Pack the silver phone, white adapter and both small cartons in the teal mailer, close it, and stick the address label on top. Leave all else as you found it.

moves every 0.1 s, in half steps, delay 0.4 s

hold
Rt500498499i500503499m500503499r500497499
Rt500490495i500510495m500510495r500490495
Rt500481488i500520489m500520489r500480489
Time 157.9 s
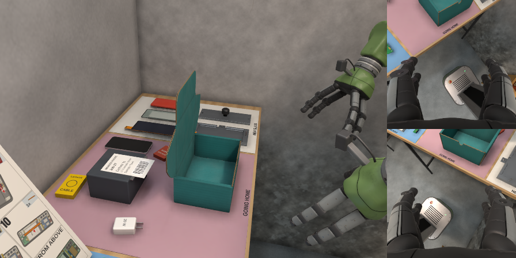C529 R591589426447580471464510593126t518426647i518574647m482574647r482426647e669579397 L563589348483583552579479558126t518574647i518426647m482426647r482574647e637580319

Rt500477483i500524484m500524484r500476484
Rt500482485i500519486m500519486r500481486
Rt500491491
Rt500498497
hold
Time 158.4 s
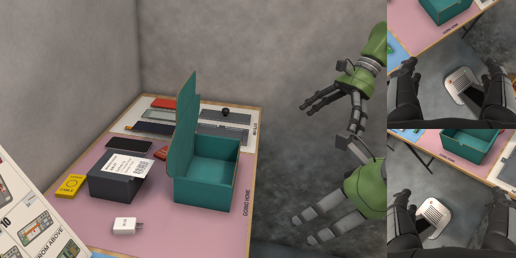C529 R591589426447580471464510593126t518407635i518592637m482592637r482408637e669579397 L563589348483583552579479558126t518574647i518426647m482426647r482574647e637580319

Rt500501501i500499501m500499501r500501501 Lt500499500i500501500m500501500r500499500
R497500503504494501500t500506505i500493504m500493504r500507504 L498500501497506505500t500494500i500506500m500506500r500494500
R492502507512484505500t500512510i500487508m500487508r500513508 L494498502495516510500t500488500i500512500m500512500r500488500
R483504514523470508500t500512510i500487508m500487508r500513508 L486498502490534522500t500489500i500511500m500511500r500489500
R474508523535454510500t500501500i500499501m500499501r500501501 L478498503483550532500t500491500i500511500m500511500r500489500
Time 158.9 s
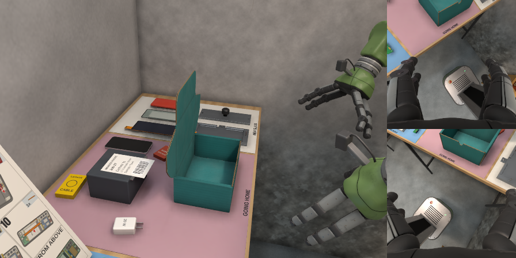C529 R591589426447580471464510593126t518400628i518601629m482601629r482399629e669579397 L563589348483583552579479558126t518574647i518426647m482426647r482574647e637580319

R468508526544442514500t500508504i500486507m500486507r500514507 L472498504477562541500t500494500i500509500m500509500r500491500
R466510527548438514500t500502502i500497502m500497502r500503502 L473496506476568543500t500495500i500504500m500504500r500496500
R468510526550436512500t500501502i500496503m500496503r500504503 L475496506474570544500t500495500i500504500m500504500r500496500
R472508523551436509500t500501501 L474496504474570544500t500496501i500514500m500514500r500486500
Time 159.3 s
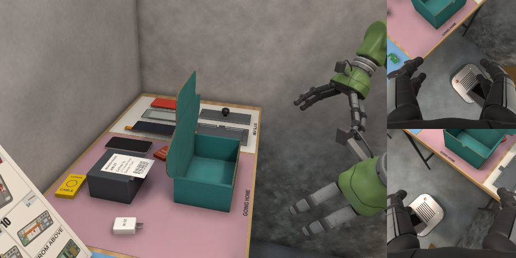C529 R587590429449582473444493583126t518411637i518590637m482589637r482410637e666580402 L560589349483585550592496538105t518560647i518440647m482440647r482560647e634579319

R473508521551434509500t500510504i500483507m500483507r500517507 L474496504473572542500t500503500i500502500m500502500r500498500
R472510519551434509500t500502501i500499500m500499500r500501500 L476496505472572540500t500500499i500500499m500500499r500500499
R473510521549434508500i500504498m500503498r500496498 L476496505470574538500t500499499i500494500m500494500r500506500
R473508521548434506500t500496499 L476496503470574538500i500497500m500497500r500503500
